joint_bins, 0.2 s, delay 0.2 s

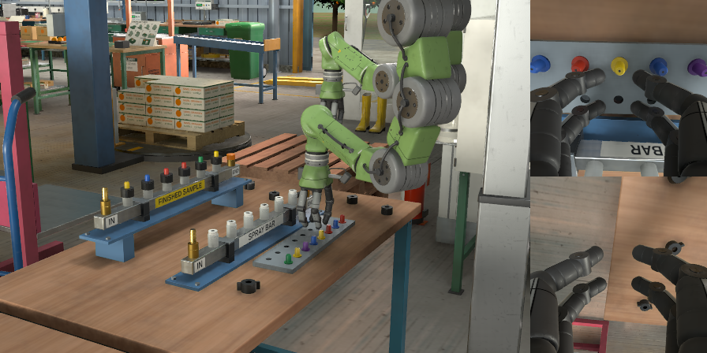R joints 40 -4 74 39 125 142 -5, 433 -496 204, 0 0 -100, 0 100 0, 28, tips 18 -22 147, 18 21 147, -18 21 147, -18 -21 147. L joints -39 -16 29 93 130 134 72, 339 -12 57, 0 0 -100, 13 99 0, 26, tips 18 21 147, 18 -21 147, -18 -21 146, -18 21 147. Torso joints 790. Base. Camera -148 1669 633, 34 -91 -26, -94 -35 0

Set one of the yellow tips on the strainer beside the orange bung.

128 128 128 128 128 128 128 56 128 128 128 128 128 128 128 128 128 128 128 128 128 130 123 126 134 119 133 20 128 125 128 128 131 128 128 131 128 128 125 128 128 128 128 128
